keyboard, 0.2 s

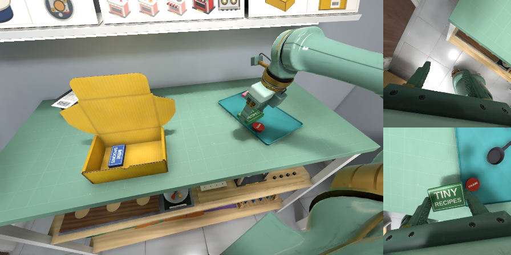R 193 318 371, -12 98 17, 83 0 56, 71. L -521 306 -43, -11 98 17, 85 1 52, 70. Base. Head -32 46. Camera 437, 0 72 70, 100 0 0

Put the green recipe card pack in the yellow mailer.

R> a44 r2 s15 e3 x10
